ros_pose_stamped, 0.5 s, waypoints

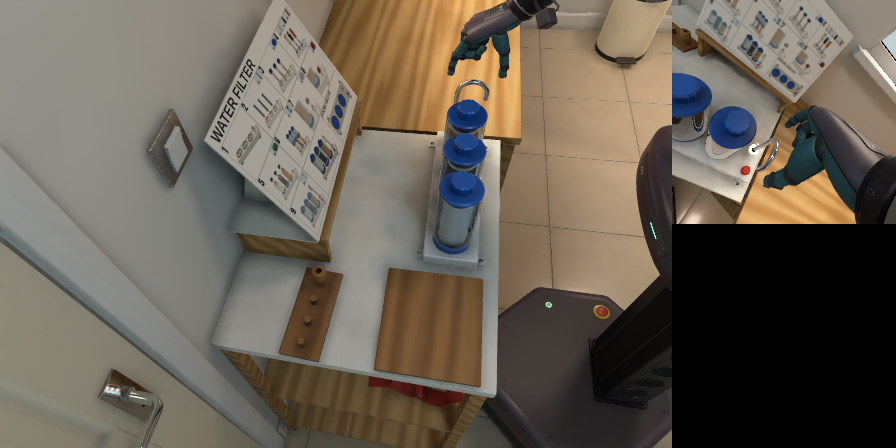R 421 -274 241, 0 0 -100, 100 0 0, 58, tips 15 -3 125, 15 97 125, 6 44 74, -10 40 66, -22 39 60. Base. Camera 484 546 868, 19 -54 -82, -98 -20 -9
pose: {position: {x: 0.4215, y: -0.2741, z: 0.2409}, orientation: {x: -0.706, y: -0.708, z: 0.000, w: 0.003}}
gripper: {position: 0.0584}
thumb: {thumb_x: 0.0153, thumb_y: -0.0031, thumb_z: 0.1246}
index: {index_x: 0.0154, index_y: 0.0970, index_z: 0.1252}
middle: {middle_x: 0.0061, middle_y: 0.0435, middle_z: 0.0743}
ring: {ring_x: -0.0100, ring_y: 0.0402, ring_z: 0.0662}
little: {little_x: -0.0216, little_y: 0.0389, little_z: 0.0598}
base: {forward: 0.0000, left: 0.0000, turn_left: 0.000}

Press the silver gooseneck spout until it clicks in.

pose: {position: {x: 0.3757, y: -0.2394, z: 0.2742}, orientation: {x: -0.705, y: -0.709, z: 0.001, w: 0.002}}
gripper: {position: 0.0582}
thumb: {thumb_x: 0.0153, thumb_y: -0.0032, thumb_z: 0.1250}
index: {index_x: 0.0154, index_y: 0.0962, index_z: 0.1257}
middle: {middle_x: 0.0061, middle_y: 0.0436, middle_z: 0.0744}
ring: {ring_x: -0.0100, ring_y: 0.0404, ring_z: 0.0661}
little: {little_x: -0.0208, little_y: 0.0394, little_z: 0.0600}
